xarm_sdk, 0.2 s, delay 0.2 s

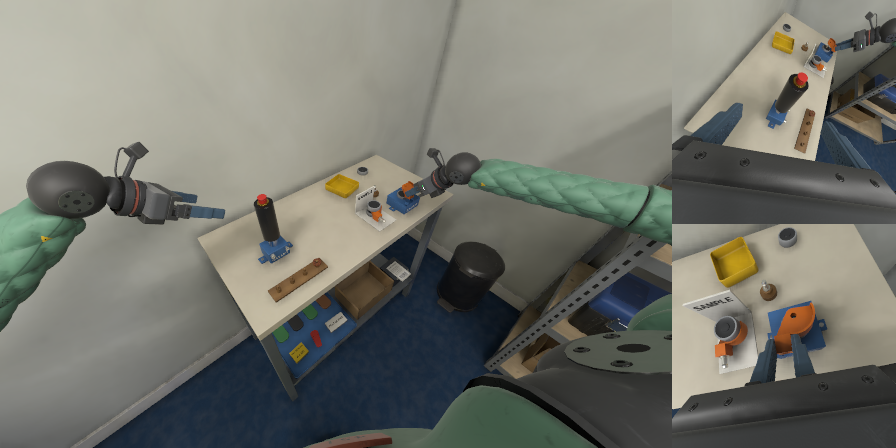R 729 -509 891, 61 22 -76, 33 -94 -1, 21. L 643 113 1061, 36 -70 -62, -82 -56 14, 110. Base. Camera 138 -29 1421, 68 -23 -69, -32 -95 0
right.set_servo_cartesian([729.1, -508.5, 891.2, -179.5, -40.6, 19.2])
right.set_gripper_position(164)
left.set_servo_cartesian([643.1, 113.0, 1060.9, 167.2, -50.6, -46.0])
left.set_gripper_position(850)
base.move(0.0, 0.0, 0.0)

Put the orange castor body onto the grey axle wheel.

right.set_servo_cartesian([729.2, -509.5, 885.0, -179.9, -41.0, 19.4])
right.set_gripper_position(3)
left.set_servo_cartesian([642.9, 113.0, 1061.1, 167.2, -50.6, -45.9])
base.move(0.1, 0.0, 0.0)
